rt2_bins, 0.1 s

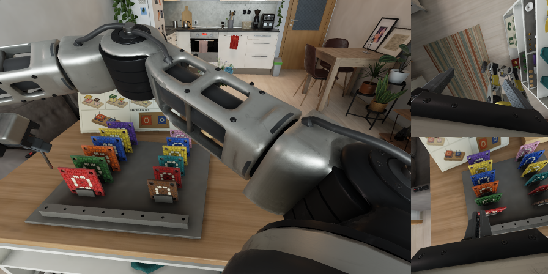R 588 -127 190, 30 -49 -82, -85 -52 0, 5. L 290 330 241, 0 0 -100, 0 -100 0, 110. Base. Head -53 34. Camera 93 -71 447, 49 -66 -56, -80 -60 0

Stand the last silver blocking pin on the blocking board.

0 125 109 129 128 128 127 255 128 128 128 128 128 128 0 128 128 128 128 128
